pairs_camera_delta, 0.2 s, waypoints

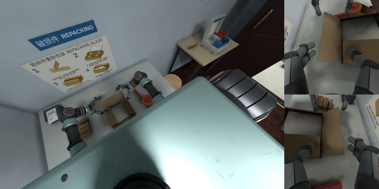R -171 2 762, -69 52 50, -53 -84 14, 86, tips 0 -53 145, 12 50 147, -12 50 147. L -297 76 727, 52 -18 84, 52 84 -14, 86, tips 0 53 145, 12 -50 146, -12 -50 146. Base. Camera 861, 0 -44 -90

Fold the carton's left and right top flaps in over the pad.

R: position x=-14 y=+17 z=+16 rotation rx=-0.8 ry=+0.4 rz=+0.1 grip=-2 thumb thumb_x=+0 thumb_y=+2 thumb_z=+0 index index_x=+0 index_y=+0 index_z=+0 middle middle_x=+0 middle_y=+0 middle_z=+0 | L: position x=+13 y=+0 z=+23 rotation rx=-0.8 ry=+0.6 rz=-0.5 grip=-2 thumb thumb_x=+0 thumb_y=-2 thumb_z=+0 index index_x=+0 index_y=-1 index_z=+0 middle middle_x=+0 middle_y=-1 middle_z=+0 | base forward=+0 left=+0 turn_left=+0.0
